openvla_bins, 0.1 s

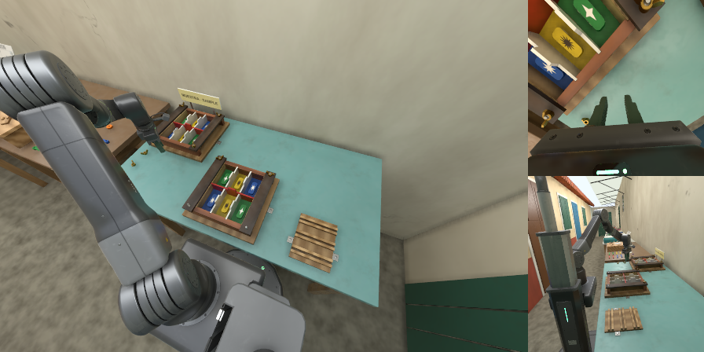R -483 -135 835, 0 56 83, 48 73 -49, 30. Base. Head -68 56. Camera 710, 0 -56 -83

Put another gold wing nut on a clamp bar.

108 125 134 128 121 118 70 128 128 128 128 128
